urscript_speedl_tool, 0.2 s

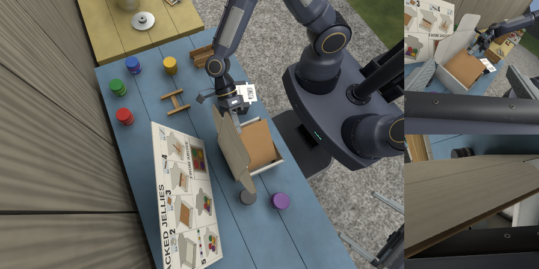R 113 721 264, 31 55 -78, -22 84 51, 2. L 354 547 -10, -75 18 64, 55 -39 74, 110. Base. Camera 861, -1 94 33, 100 1 0

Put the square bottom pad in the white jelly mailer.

speedl(in_tool([-0.001, 0.083, 0.094, -0.14, 0.01, -0.02]), a=5) # right
rq_move(255) # right
speedl(in_tool([0.000, 0.000, 0.000, 0.00, 0.00, 0.00]), a=5) # left
rq_move(0) # left
set_base([0.000, 0.000, 0.00])
